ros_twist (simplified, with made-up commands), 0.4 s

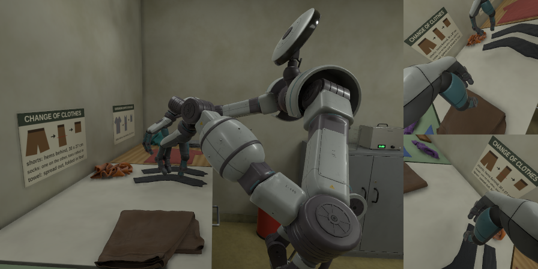R 723 -51 1025, 0 1 -100, 91 42 0, 40, tips 22 28 153, 30 88 154, 6 88 154. L 586 249 1025, 1 0 -100, -86 51 0, 40, tips 22 -27 153, 30 -88 154, 6 -88 154. Base. Camera 449 1033 1291, 5 -99 -16, -100 -5 2

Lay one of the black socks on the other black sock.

right_twist: {linear: {x: 0.000, y: 0.000, z: 0.000}, angular: {x: 0.00, y: 0.00, z: 0.00}}
right_gripper: {position: 0.040}
right_thumb: {thumb_x: 0.000, thumb_y: 0.000, thumb_z: 0.000}
right_index: {index_x: 0.000, index_y: 0.000, index_z: 0.000}
right_middle: {middle_x: 0.000, middle_y: 0.000, middle_z: 0.000}
left_twist: {linear: {x: 0.000, y: 0.000, z: 0.000}, angular: {x: 0.00, y: 0.00, z: 0.00}}
left_gripper: {position: 0.040}
left_thumb: {thumb_x: 0.000, thumb_y: 0.000, thumb_z: 0.000}
left_index: {index_x: 0.000, index_y: 0.000, index_z: 0.000}
left_middle: {middle_x: 0.000, middle_y: 0.000, middle_z: 0.000}
cmd_vel: {linear: {x: 0.044, y: -0.089}, angular: {z: 0.000}}
